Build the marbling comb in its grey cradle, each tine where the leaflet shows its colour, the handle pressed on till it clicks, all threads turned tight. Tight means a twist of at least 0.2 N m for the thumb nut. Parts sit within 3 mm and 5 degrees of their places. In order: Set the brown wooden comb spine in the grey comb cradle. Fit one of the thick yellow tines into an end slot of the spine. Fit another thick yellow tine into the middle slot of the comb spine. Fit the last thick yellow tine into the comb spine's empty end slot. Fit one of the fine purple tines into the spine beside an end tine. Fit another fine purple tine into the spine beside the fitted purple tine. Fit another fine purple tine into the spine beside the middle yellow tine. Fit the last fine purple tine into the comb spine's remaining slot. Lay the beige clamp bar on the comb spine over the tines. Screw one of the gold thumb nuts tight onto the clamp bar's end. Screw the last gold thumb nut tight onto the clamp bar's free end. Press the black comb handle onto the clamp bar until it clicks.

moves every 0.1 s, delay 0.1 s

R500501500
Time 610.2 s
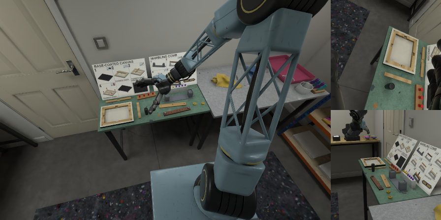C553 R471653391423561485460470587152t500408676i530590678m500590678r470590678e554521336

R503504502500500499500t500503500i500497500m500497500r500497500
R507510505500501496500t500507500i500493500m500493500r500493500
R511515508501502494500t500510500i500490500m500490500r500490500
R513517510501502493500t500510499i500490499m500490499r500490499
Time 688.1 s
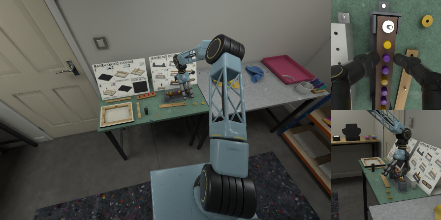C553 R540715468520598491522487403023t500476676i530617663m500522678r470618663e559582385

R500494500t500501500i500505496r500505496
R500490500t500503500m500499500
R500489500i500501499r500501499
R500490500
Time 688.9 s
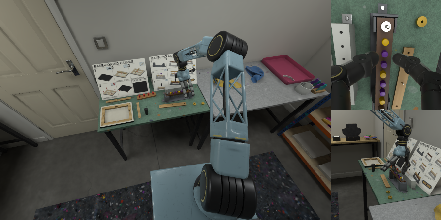C553 R541708469520598491522487403021t500477676i530625657m500521678r470623659e560578384

Rr500503497
hold
Rt500496501i500498501m500503501r500502498
Rt500480506i500491508m500520505r500494504
Rt500460507i500479515m500541506r500482513
Rt500442501i500471518m500558500r500480513
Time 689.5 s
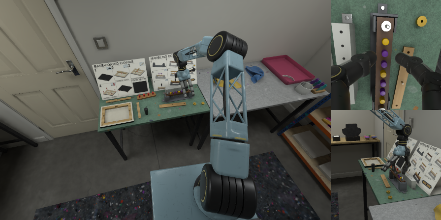C553 R540708469520598491522487403072t500453683i530612667m500549685r470608670e559578384

Rt500449496i500474514m500544497r500479511
Rm500530493r500488504
Rt500481494m500515496
Rt500490496m500509497r500500498
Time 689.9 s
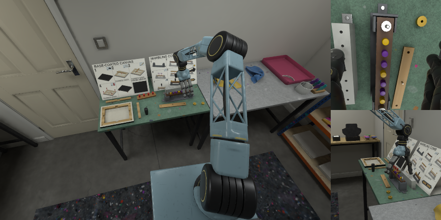C553 R540708469520598491522487403152t500411678i530591677m500589679r470589679e560578384

Rm500504499
R498499496t500501499i500495501m500496500r500497500e504495497
R494495489501501501500t500506500i500492501m500492500r500493500
R490492481502502503500t500509500i500489500m500490500r500490500
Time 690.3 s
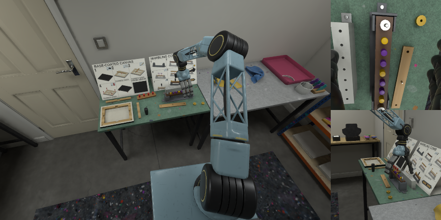C553 R539707466519598492521488403151t500411677i530587679m500586679r470587679e561576382

R485492473502502505500t500510499i500490499m500490499r500490499
R483495468502502506500t500509499i500490499m500490499r500490499
R481498465502502506500t500508500i500490500m500490500r500490500
R480500464502503506500t500507500i500489500m500490500r500490500
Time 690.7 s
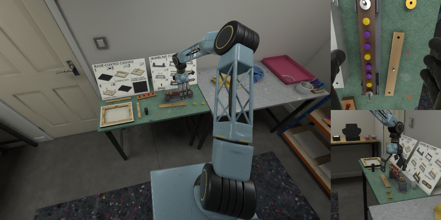C553 R531705452511599496519494402125t500423676i530572678m500571678r470572678e563565376

R479503464501503506500t500507500i500489500m500489500r500489500
R482507466501502506500t500507499i500489500m500489500r500488500
R484511470502502505500t500508499i500490500m500490500r500489500
R487512476501502505500t500508499i500494500m500495500r500495500
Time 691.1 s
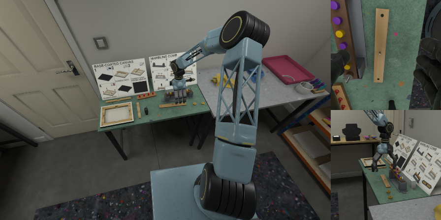C553 R524707440504600499516498401106t500430676i530560678m500560678r470560678e564557372

R490512482501501504500t500509500i500496500m500496500r500496500
R496510489500501502500t500509500
Rt500500501i500497500m500497500r500497500
R499502499t500499500i500499500m500499500r500499500
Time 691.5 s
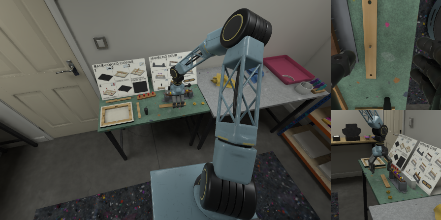C553 R521711435501600499514499401094t500438676i530556678m500556678r470557678e564556371

Rt500501500
Rt500502500r500499500
R500504500t500506500i500498500m500498500r500498500
R500509500501500501500t500504500i500500501m500501500r500500501
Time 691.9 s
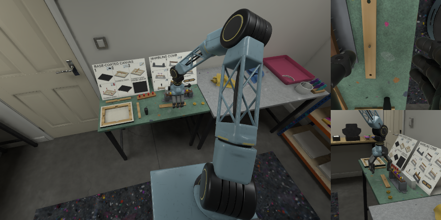C553 R521711435500600499514499401093t500439676i530556678m500556678r470556678e564557371

R500516500t500504500i500499500m500499500r500499500
R500521500t500501500i500501500m500501500r500501500
R499525500t500501500
R499527500
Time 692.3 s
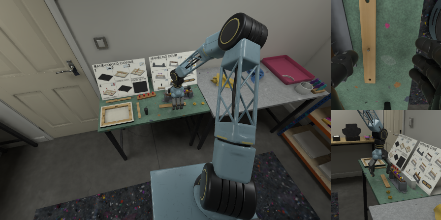C553 R521719435500600500514500401091t500442676i530555678m500556678r470555678e563562375

R500525500
R500522500
R500517500
R500513500
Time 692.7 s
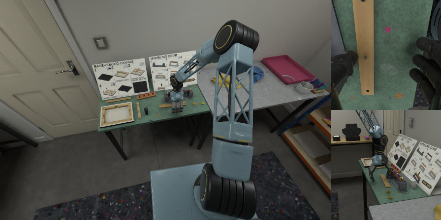C553 R521728435500600500514500401090t500442676i530556678m500556678r470556678e562568378

R500509500
R500507500
hold
R500502499
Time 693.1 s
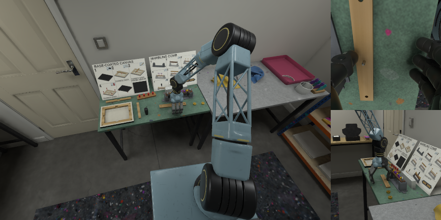C553 R521731435500600500514500401090t500442676i530556678m500556678r470556678e561569379

R500502499
hold
Rt500503500i500496500m500497500r500496500
Rt500506500i500493500m500493500r500493500
Rt500510500i500490500m500490500r500490500
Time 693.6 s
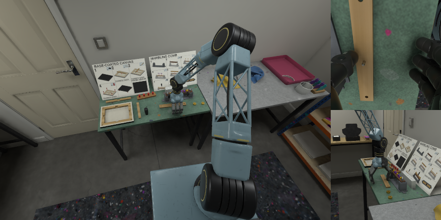C553 R521731435500600500514500401087t500443676i530553678m500553678r470553678e561569379

Rt500512500i500489500m500488500r500489500
Rt500512500i500488500m500488500r500488500
Rt500511500i500488500m500488500r500488500
Rt500512500i500488500m500488500r500488500
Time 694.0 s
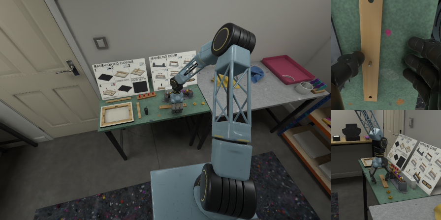C553 R521731435500600500514500401061t500456676i530539678m500540678r470540678e561569379

Rt500512500i500488500m500488500r500488500
Rt500512500i500488500m500488500r500488500
Rt500512500i500495500m500495500r500495500
Rt500506500i500495500m500495500r500495500
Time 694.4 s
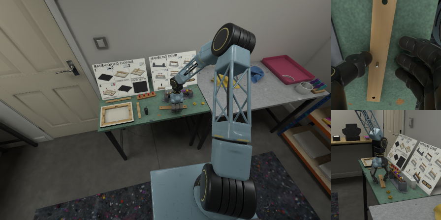C553 R521731435500600500514500401035t500468676i530526678m500527678r470527678e561570379

Rt500502500i500499500m500499500r500499500
Rt500501499i500498500m500498500r500498500
Rt500503498i500498499m500498499r500498499
hold
Rt500504499i500497499m500497499r500497499
Rt500504500m500497500
